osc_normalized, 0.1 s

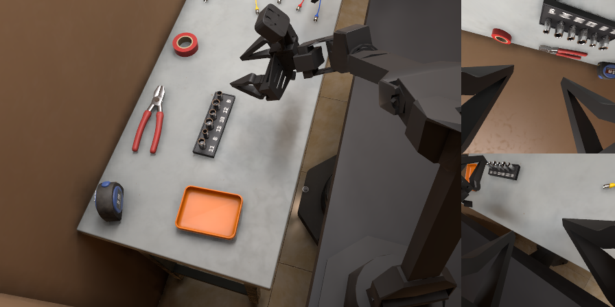R 313 -92 144, 27 51 -81, 56 -77 -30, 66. L 403 132 129, 87 0 -49, 1 100 1, 66. Camera 235 586 735, 19 -40 -89, -95 -29 -8

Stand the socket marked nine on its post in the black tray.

[0.000, 0.000, 0.000, 0.000, 0.000, 0.000, -1.00, -0.007, 0.000, 0.006, -0.002, 0.003, 0.003, -0.99]
